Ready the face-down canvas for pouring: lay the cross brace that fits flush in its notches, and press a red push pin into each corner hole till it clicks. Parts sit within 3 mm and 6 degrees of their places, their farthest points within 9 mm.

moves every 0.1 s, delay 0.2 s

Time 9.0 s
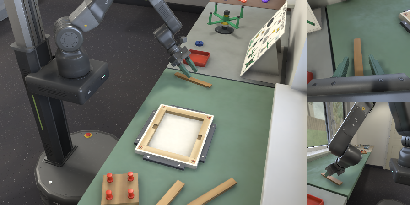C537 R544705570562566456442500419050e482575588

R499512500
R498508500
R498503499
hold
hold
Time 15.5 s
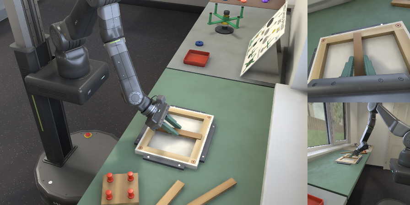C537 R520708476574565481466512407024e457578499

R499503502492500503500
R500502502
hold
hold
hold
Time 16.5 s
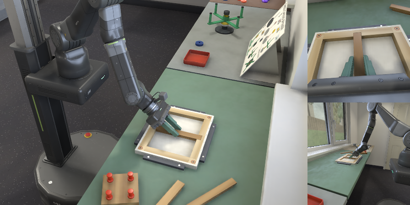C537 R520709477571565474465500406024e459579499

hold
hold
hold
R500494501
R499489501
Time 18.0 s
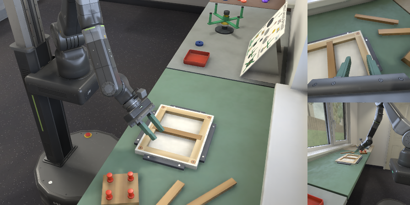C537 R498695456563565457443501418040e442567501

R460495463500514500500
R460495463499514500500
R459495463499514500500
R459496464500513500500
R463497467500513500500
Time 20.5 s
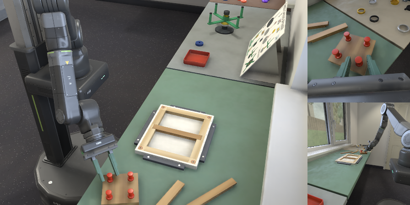C537 R461704417537564433412500452040e421577483

hold
hold
hold
hold
hold
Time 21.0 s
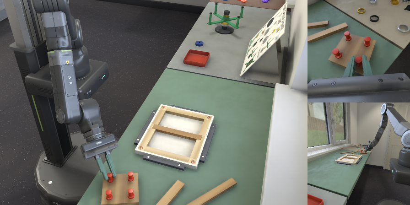C537 R461704417537565433412500452016e421577483

hold
R500495501
R500490501
R500484502500498500500
R502480504500496500500
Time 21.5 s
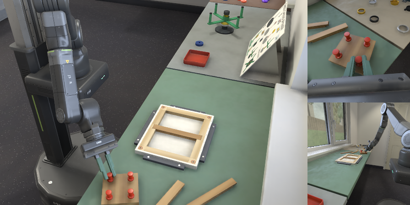C537 R461702417537565433412500452016e421577483

R505478510500494500500
R509480518500491500500
R517489532500488500500
R523498543500485500500
R523506545500484500500
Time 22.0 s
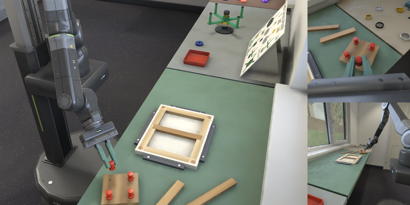C537 R464693422544564438418500442016e422568491

R520510540500484500500
R514511529500486499500
R509508519500489499500
R504505510500494500500
hold
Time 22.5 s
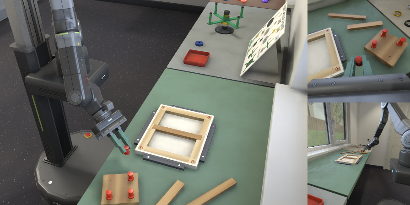C537 R474697441559564451436500423016e425568493

hold
hold
hold
R506500508
R513501517
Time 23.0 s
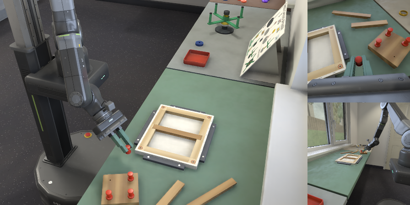C537 R475698443561564453439500421016e426569492

R519503524
R520505525
R517506521
R511507515
R505506508
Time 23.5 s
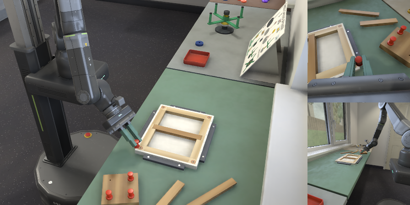C537 R483699452560565453439500421016e431569493

R502505503
R500504501
R500505501
R499506501
R499509502
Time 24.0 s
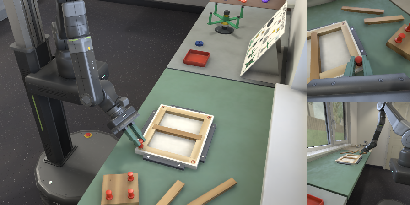C537 R485703455561564453439500421016e434572492

R500511501
R500511501
R500511501
hold
hold
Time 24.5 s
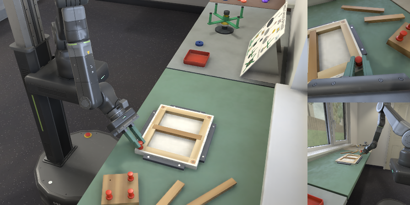C537 R485705455562563452439500421016e434575489

R500504501
R500501501502500501524
R500500501
hold
R500500501500500501500
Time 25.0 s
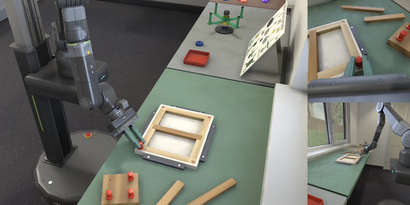C537 R485705455561563453439500421016e434575489

hold
hold
hold
hold
R499495501
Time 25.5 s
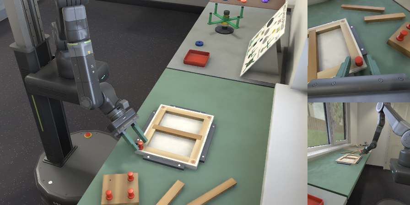C537 R485705455561564453439500421040e434575489

R499489501
R499482500500501500500
R499477495500502500500
R495475481499506499500
R491477466499509499500
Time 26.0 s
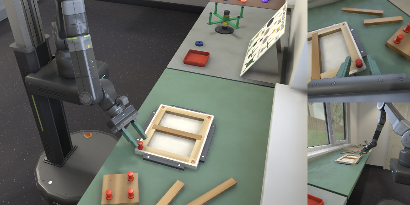C537 R485700455560564453438500421040e434571492

R487485454499511499500
R487491449498511499500
R487497451498512499500
R488499457498512499500
R490502469498510499500
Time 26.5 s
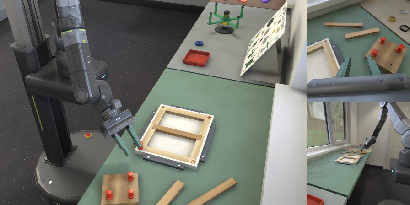C537 R480692433553562442426500433040e429567495

R494503480499507499500
R497501491
hold
hold
hold
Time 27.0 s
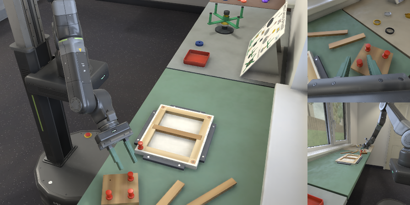C537 R476693421546560435418500443040e428571490

R501504499
R503508496
R504513495
R504515496499501500500
R502516498
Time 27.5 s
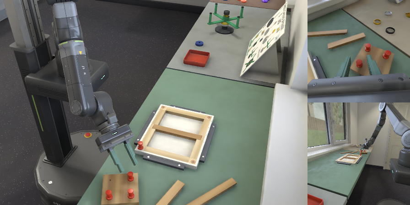C537 R477695419546560435418500443040e428573489

R500515501
R500511501
R500507501
R500502501
hold
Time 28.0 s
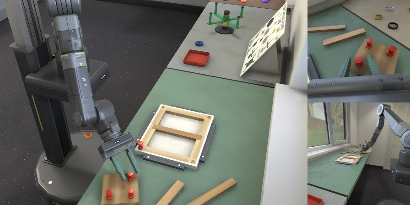C537 R478703418545560434417500444040e430580483

hold
R499499501500500500460
hold
hold
hold
